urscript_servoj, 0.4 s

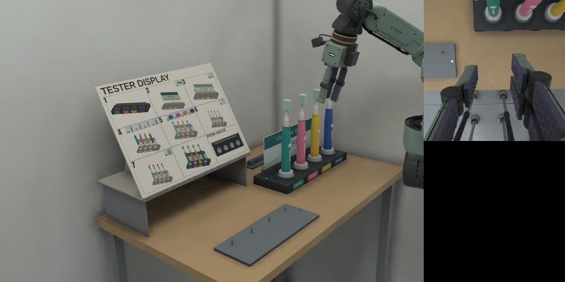R joints 80 113 -37 117 -54 111 57, 531 -55 1155, 27 -1 -96, -2 -100 0, 36. Torso joints 614. Base. Camera -83 1053 1442, 66 -69 -31, -73 -68 -4
servoj([1.3941, 1.9676, -0.6524, 2.0485, -0.9500, 1.9292, 0.9979])
rq_move(179)
set_torso([0.614])
set_base([0.000, 0.000, 0.0000])

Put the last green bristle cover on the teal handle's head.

servoj([1.4611, 1.9520, -0.6233, 2.1265, -0.8970, 1.9029, 1.0159])
set_base([0.000, 0.000, -0.0001])
